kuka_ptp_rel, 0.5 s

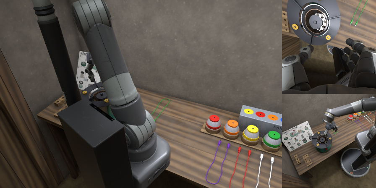R joints -96 17 -31 105 -12 73 103, 239 461 1151, 1 -2 -100, 48 -88 2, 99, tips 0 -62 176, 30 60 178, 0 60 178, -30 60 178. Torso joints 835. Base. Camera -282 -444 1764, 53 61 -58, 71 -70 -8

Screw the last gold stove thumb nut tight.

PTP_REL {A1 -0.04, A2 -0.23, A3 0.00, A4 -0.22, A5 -0.32, A6 0.49, A7 -0.03}
GRIP(100.0)
